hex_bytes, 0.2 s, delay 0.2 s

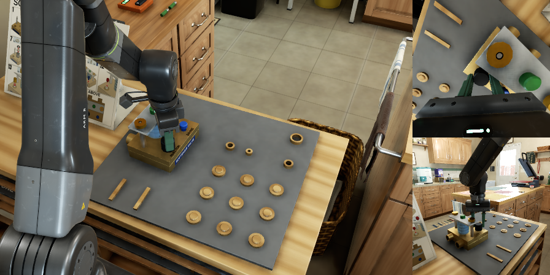R -104 761 753, 0 100 0, -27 0 96, 36. Base. Camera 1677, 0 71 71, 100 1 0

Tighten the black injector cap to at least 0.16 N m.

7FC8008097FE802B43C3D800800800
